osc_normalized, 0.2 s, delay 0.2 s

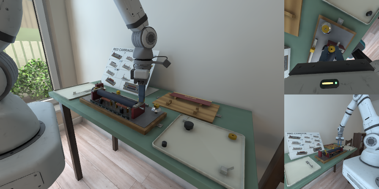R 470 -4 98, 0 0 -100, -69 -72 0, 23. Base. Camera 179 -402 307, 55 75 -37, 81 -58 4

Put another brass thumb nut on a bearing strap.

[0.000, 0.000, 0.000, -0.004, 0.002, -0.622, 0.99, 0.000, 0.000, 0.000]
